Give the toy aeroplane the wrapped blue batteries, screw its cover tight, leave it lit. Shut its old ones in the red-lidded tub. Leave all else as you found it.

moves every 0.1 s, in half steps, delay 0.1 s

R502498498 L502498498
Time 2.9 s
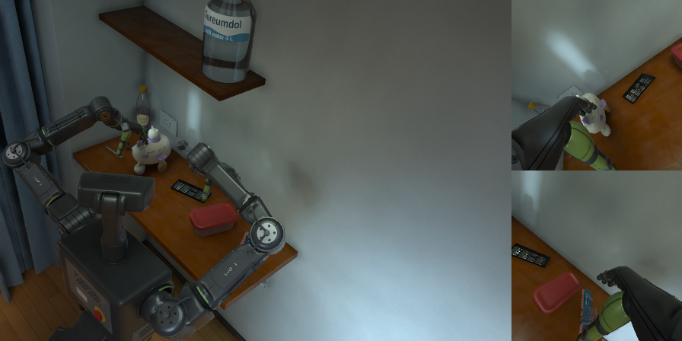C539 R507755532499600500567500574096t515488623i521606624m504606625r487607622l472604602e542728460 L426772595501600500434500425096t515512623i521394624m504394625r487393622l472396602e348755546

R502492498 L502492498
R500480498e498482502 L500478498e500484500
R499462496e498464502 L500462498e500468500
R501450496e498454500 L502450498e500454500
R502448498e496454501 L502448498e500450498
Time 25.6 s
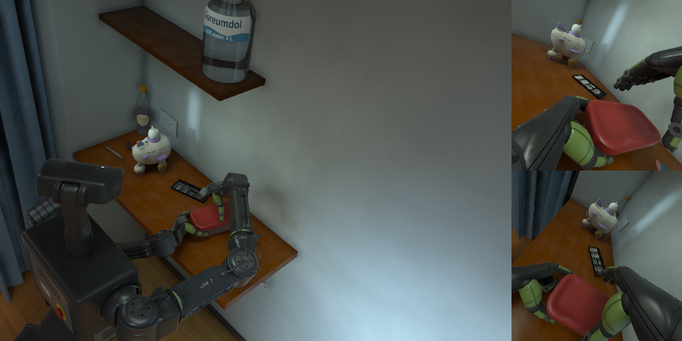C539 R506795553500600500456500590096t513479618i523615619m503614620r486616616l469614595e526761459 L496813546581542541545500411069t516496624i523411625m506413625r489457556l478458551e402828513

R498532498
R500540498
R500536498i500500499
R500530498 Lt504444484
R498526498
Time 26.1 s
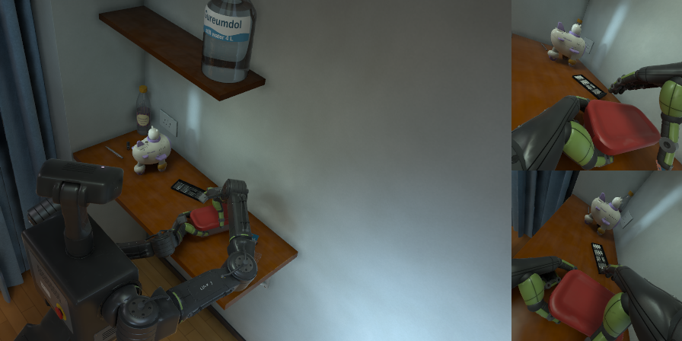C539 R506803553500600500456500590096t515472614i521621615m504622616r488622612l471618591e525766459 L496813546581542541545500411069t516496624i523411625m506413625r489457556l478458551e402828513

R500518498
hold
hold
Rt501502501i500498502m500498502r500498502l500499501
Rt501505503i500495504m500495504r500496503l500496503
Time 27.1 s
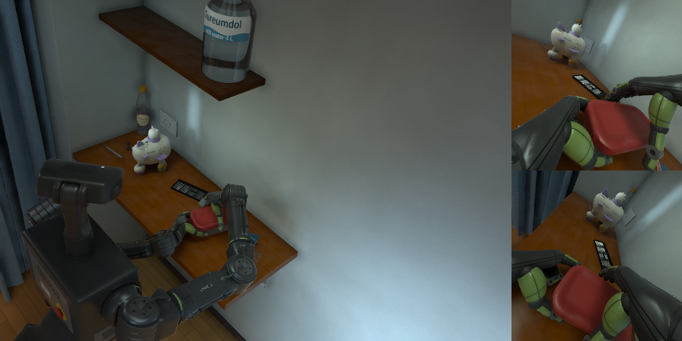C539 R506807553500600500456500590096t515478617i521612620m504613621r488615617l471613596e525768458 L496813546581542541545500411069t516496624i523411625m506413625r489457556l478458551e402828513

Rt500503502i500495503m500496503r500496503
Rt500503502i500495503m500495503r500495503l500496503
Rt500503502i500495502m500495502r500494503l500494504
Rt500506503i500499500m500494501r500494502
Rt500506503m500495500r500494501l500495503
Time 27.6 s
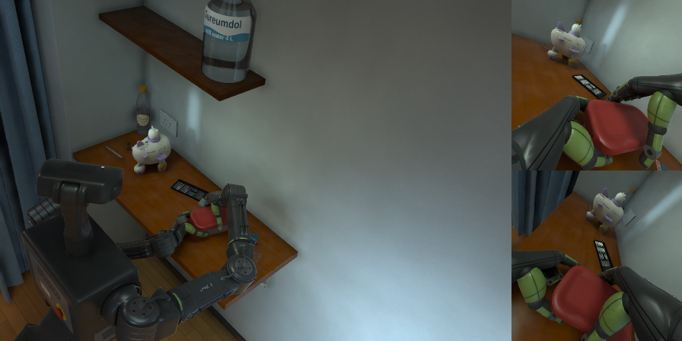C539 R506807553500600500456500590096t515482620i521606624m504607625r488608621l472605602e525768458 L496813546581542541545500411069t516497624i523411625m506413625r489457556l478458551e402828513

Rt500506503m500495500r500495500l500497502
Rt500505502i500501500m500495500r500495500l500496502
Rt500505502m500494501r500495500
Rt500516504i500493502r500498501l501500500
Rt501543504i499478505m500489501r500494501l500501500
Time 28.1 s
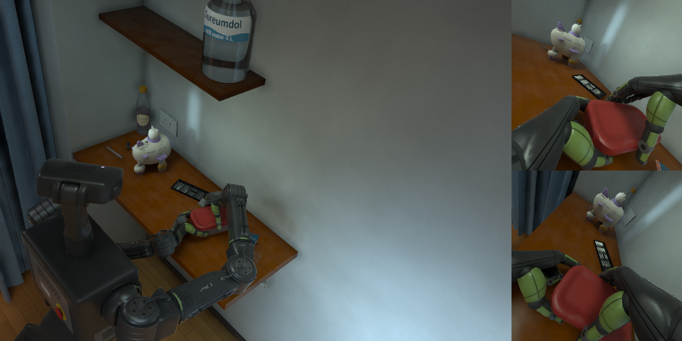C539 R506807553500600500456500590096t515487623i521609623m504601625r488601621l472600605e525768459 L496813546581542541545500411069t515496624i523411625m506413625r489457556l478458551e402828513

Rt503567496i499466504m500481500r500491501l500499500
Rt503570493i499467503m500479499r500490501l500497502
Rt503570491i499463504m500473498r500488502l500496502 Lt503444484
Rt503569490l500496502
Rl500497501
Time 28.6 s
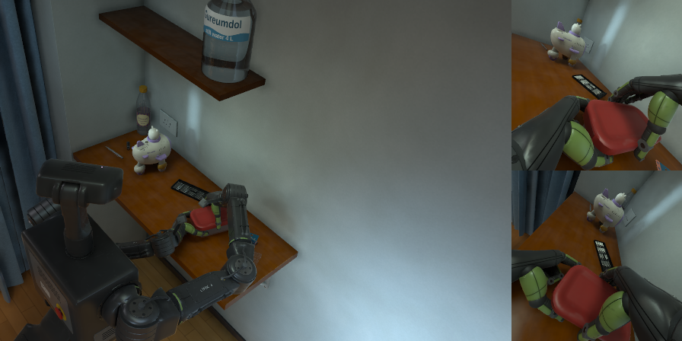C539 R506807553500600500455500589095t515493625i521603625m503602625r487602622l472599605e525768459 L496813546581542541545500411069t515496624i523411625m506412625r489457556l478458551e401828513

Rl500497501
hold
Rr501490501l499502499
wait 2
R498496498
R498490498
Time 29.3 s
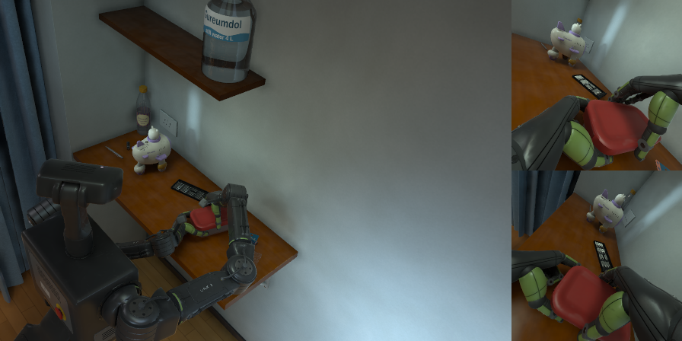C539 R506807553499600500455500589095t515493624i520604625m503601626r487601622l472596606e525768458 L496813546581542541545500411069t515496624i523411625m506412625r489457556l478458551e401828513

R498486500
R500482500
R500478500
R500478498
R500476500
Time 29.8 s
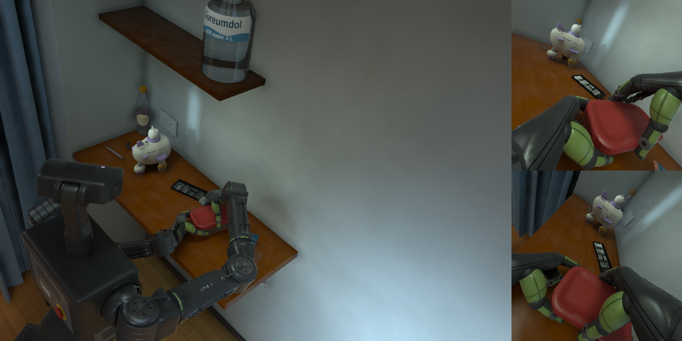C539 R506805553500600500455500589094t516493624i521603625m503601626r487602622l473597606e525767459 L496812546581541541545500411069t517496624i524411625m507412625r489457556l478458551e402828513

R500476498
R498470498t501569490m502474497r501489501l498501500
R500458498
R500468498l498499500
R497488496
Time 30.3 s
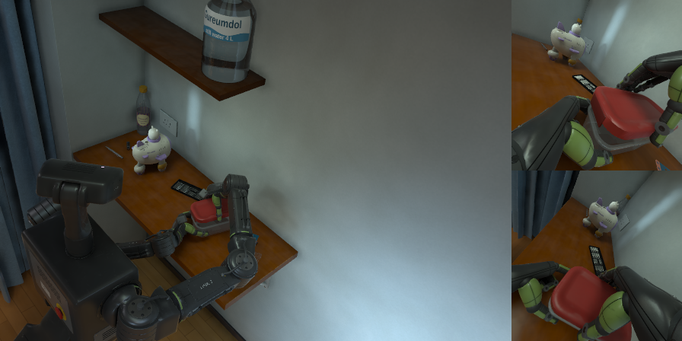C539 R506796553500600500456500590094t516493624i521604625m504601626r487602622l472597606e525763459 L496813546581542541545500411069t515496624i523411625m506412625r489457556l478458551e402828513

hold
R500498498t500569490l499501500
hold
hold
R500482498 Lt501470497i500515500m500515498
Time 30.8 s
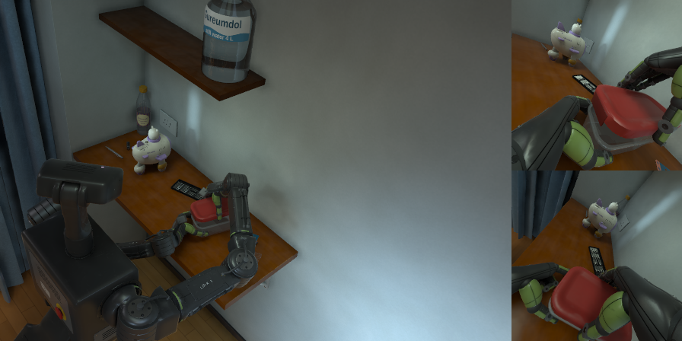C539 R506796553500600500456500590094t515493624i521604625m504601626r487602622l472599605e525762459 L496813546581542541545500411069t515496624i523411625m506412625r489457556l478458551e402828513

R500466498r502488502l499498501e500476502 Lt501500500i500501500m500501500
R498458498 Lt500502500i500498500m500498500
R500460498 Lt500504499i500496500m500496500
R500458498 Lt499511499i500490500m500490500r500501502l500501501
R498462498 L495496497t500520496i500486499m500482499r500500504l501503503
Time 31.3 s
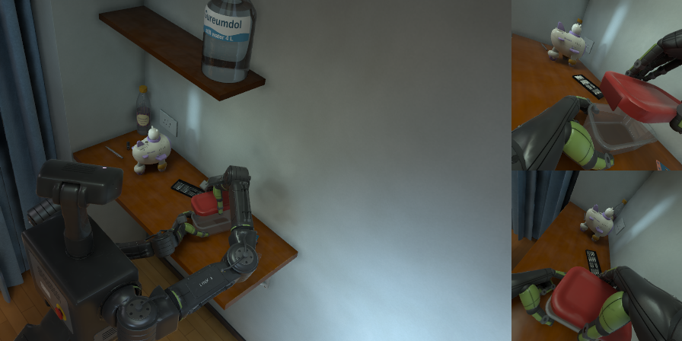C539 R506787553500600500456500590095t515493624i521604625m504601626r488602622l472598606e525757460 L496813546581542541545500411077t515500624i524408625m506409626r489457556l478458551e402829513

R498476498 L478486487t500514498i500490499m500486499r500501504l500501504
L460476478t500505499i500494499r501503504l501501503
L451472473t500497501m500499500r501502504l500499504
L451472473r500501505l501501505e471500498
L451472473t500498501e474500500
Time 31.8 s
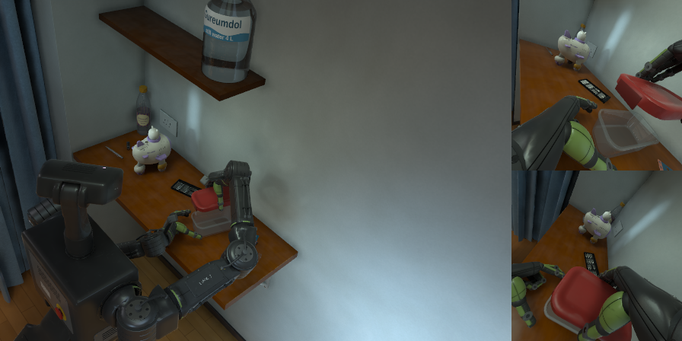C539 R506783553500600500456500590095t515493624i521604625m504601626r488602622l472598606e525754461 L487808542581542541545500411096t515514622i524394624m506394625r490460563l478460556e398830512

R500498498 L456474474
Rt500568491i499464504m501473498l499498501 L471484484r500500501
hold
L500498498
hold
hold
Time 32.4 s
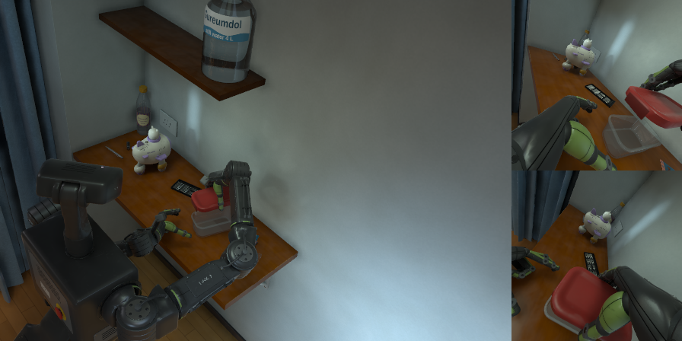C539 R506783553500600500456500590095t514493624i521604625m504601626r488602622l472598606e525754461 L479804538581542541546500411096t515513623i524394624m506394625r490460566l479461559e393830511

hold
hold
L499496496
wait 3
Rt502568491r501488502 L475498524
L453498548e438488534
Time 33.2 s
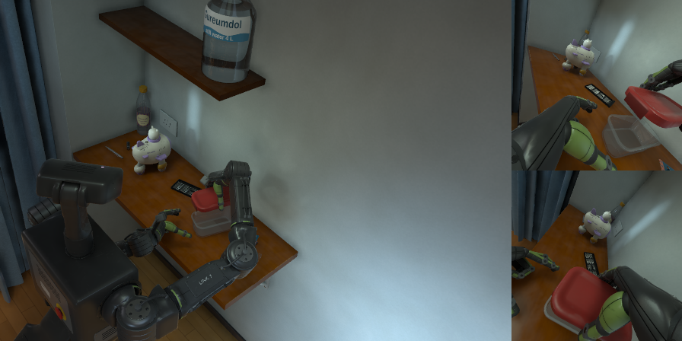C539 R506783553500600500456500590095t514493624i521604625m504601626r488602622l472598606e525754461 L479804538581542541545500411096t515513623i524394624m506394625r490460566l479461559e393830511

L442496557e425480540
L445496553e428480533
L466496531
hold
L500498498
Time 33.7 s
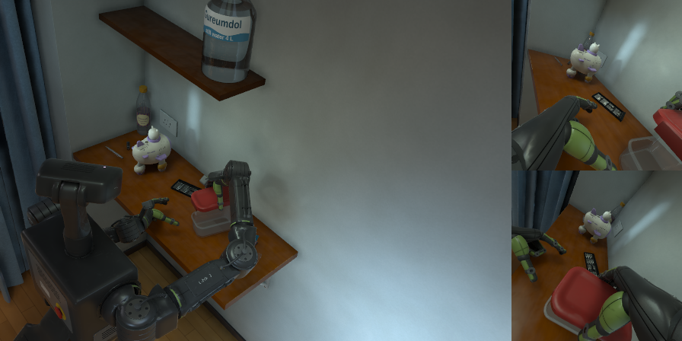C539 R505783553500600500456500590095t514493624i521604625m504601626r488602623l472598606e525754461 L467804551581542541545500411096t515513623i524394624m506394625r490460566l479461559e377826518

hold
R497492490498504498500
R478470459490516498500
R460448421483528494500
R454448398479542493500 L499496496
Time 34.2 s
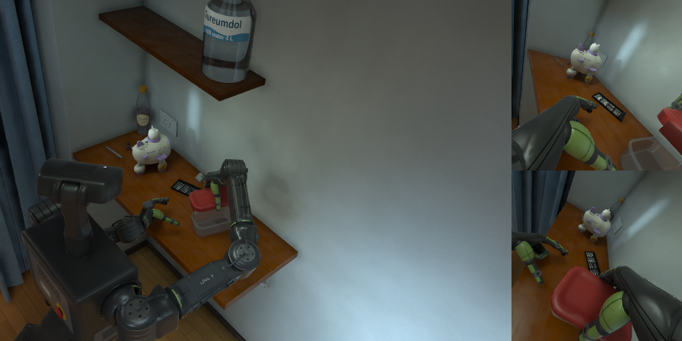C539 R503779547501600495463505593095t514493624i521604625m504601626r488602623l472598606e526752459 L467804551581542541545500411096t515513623i524394624m506394625r490460566l479461559e377826518

R459462391476552491500e524446458
R470492393480564489500e520456461
R481522402488572488500t503568492r501489502l499498501e520472461
R495548414498574488500e521490463
R507566424508574489500
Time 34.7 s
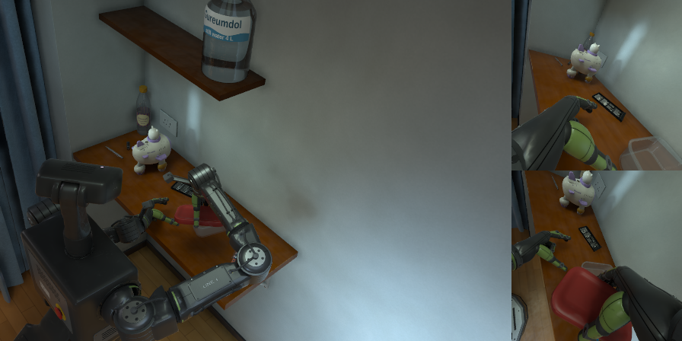C539 R494776520502598479518520596095t515493624i521604625m504601626r488602623l472598606e533741447 L467804551581542541545500411096t515513623i524394624m506394625r490460566l479461559e377826518

R518588445519570493500
R527606466528562496500
R532614485528550500500
R532610497527538502500
R520576501516522502500e508550485
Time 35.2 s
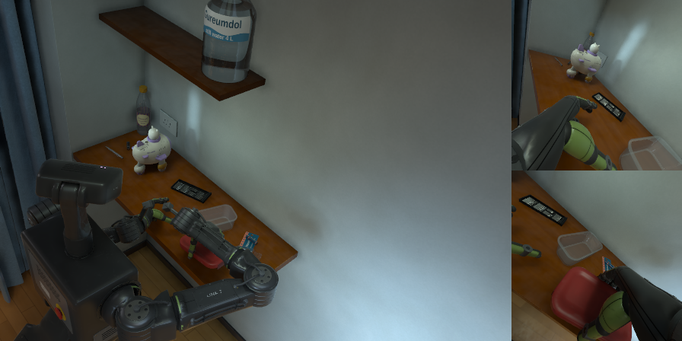C539 R500803511498600500568501573095t515492624i521604625m504601626r488601623l472597606e539752439 L467804550581542541545500411096t515513623i524394624m506394625r490460566l479461559e377826518

R506540499e501520496
R500522500
R498520500
R498524498
R500520498
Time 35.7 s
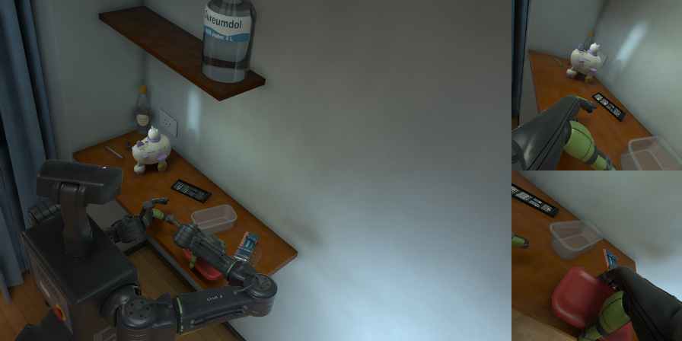C539 R502815511498600504573498568095t515492624i521604625m504601626r488601623l472597606e539761438 L467804551581542541545500411096t515513623i524394624m506394625r490460566l479461559e378826518

R500512498
hold
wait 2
Rt500535502i499482504m501486500r500495501
Rt500499500i500499500m500499500r500500501
Rt500498499i500502499m500502500r500502499l500502499
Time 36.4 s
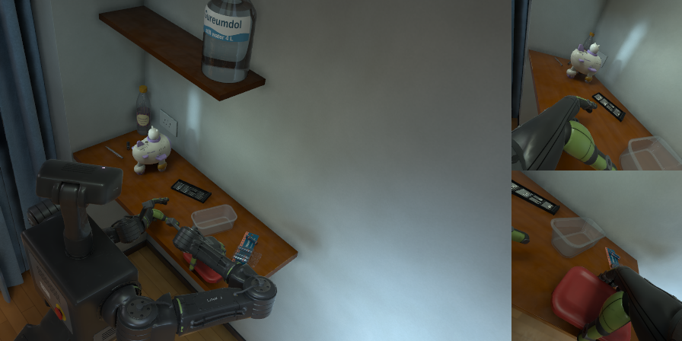C539 R502817511498600505573498569096t515492624i521605625m504601626r487602623l471596607e539763437 L467804550581542541545500411096t515513623i524394624m506394625r490460566l479461559e377826518

Rt500497499i500503499m500504500r500504498l500504498
Rt500494497i500510495m500511496r500510495l500512493
Rt500484491i500518488m500519489r500518490l500521485
Rt500484491i500514491m500516491r500513493
Rt498489493m500509494r500510494
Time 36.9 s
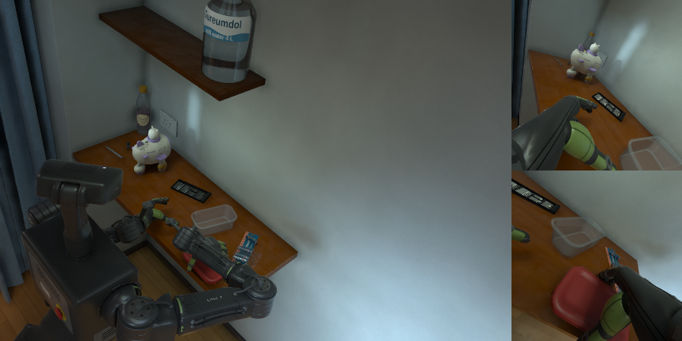C539 R502817511498600504573498569096t515479619i521618618m504616620r487615616l472610598e539763438 L467804551581542541546500411096t515513623i524394624m506394625r490460566l479461559e377826518

Rt500497497i500501498
Ri500498500
R500480498r500501499
R500448498
R500424498e504454499
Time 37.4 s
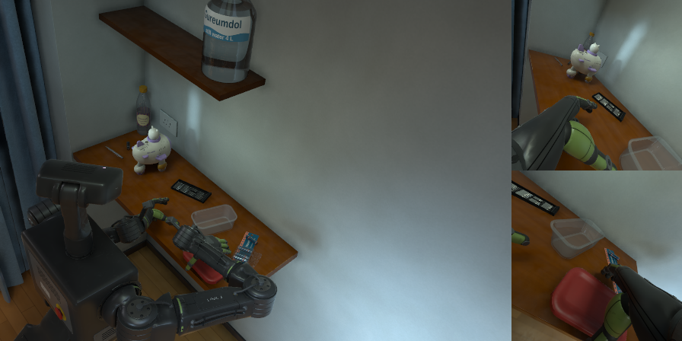C539 R502814511498600504573498569096t514474614i521621614m504621616r487622612l472617593e539762438 L467804551581542541545500411096t515513623i524394624m506394625r490460566l479461559e377826518

R500416498 Le496498501
R498436498
R498468498
hold
hold
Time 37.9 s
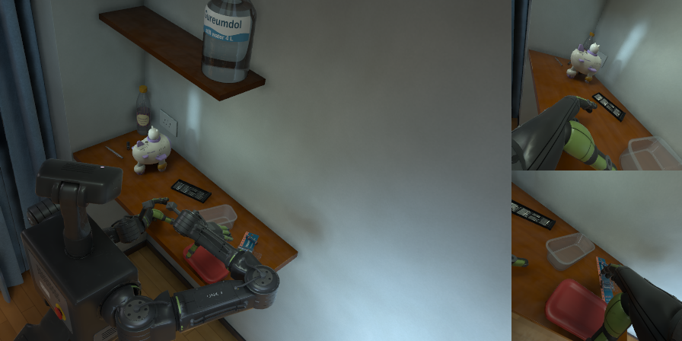C539 R502800511498600504573498569096t514474614i521621614m504621616r487622612l472617592e539752438 L467804551581542541545500411096t515513623i524394624m506394625r490460566l479461559e377826518

hold
R500494498 L498492498
R500480498e500486500 L498480498e498484500
R500464498e500468500 L500464498e498466500
R500452500e500456500 L500450498e502456500
R500446498e500454500 L500446498e506456501
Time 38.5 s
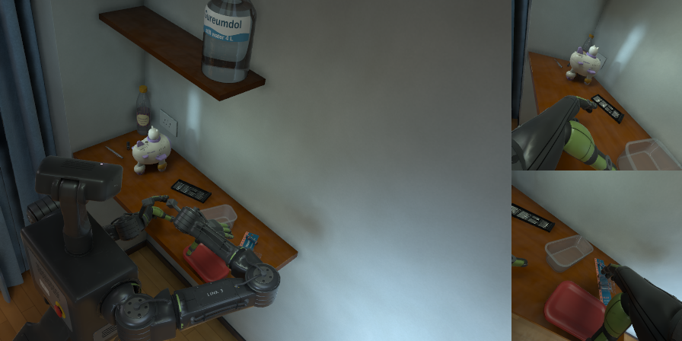C539 R502795511498600505573498569096t514474614i521621614m504621616r487622612l472617592e540749437 L467800551581542541545500411096t515513623i524394624m506394625r490460566l479461559e378822519

R500448498e500454500 L500448498e504456501
R498454498e500456500 L500454498e500456500
R498462498e500460500 L500462498e494456499
R498476498e500472500 L500476498e490466498
hold
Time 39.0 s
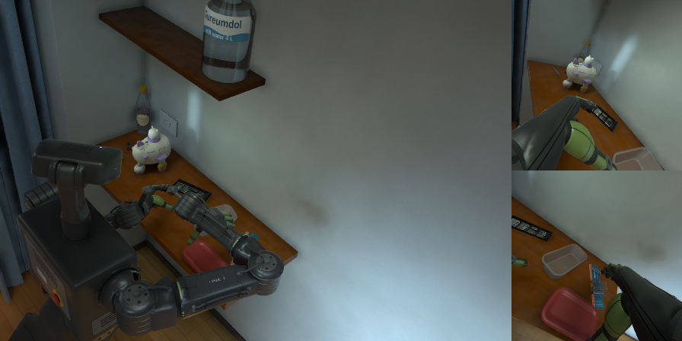C539 R502783511498600505573498569096t514474614i521621614m504621616r487622612l472617592e539737438 L467787551581542541545500411096t515513623i524394624m506394625r490460566l479461559e378810519

hold
hold
L498496498
hold
B500502500
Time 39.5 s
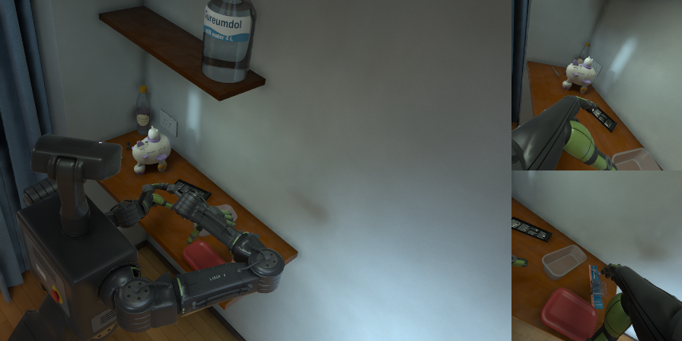C539 R502782511498600504573498569096t514474614i521621614m504621616r487622612l472617592e539735438 L467787551581542541545500411096t515513623i524394624m506394625r490460566l479461559e377808518

R500498498 B500510500
B499521500
B499531500
L491500505 B498540500
B498549501
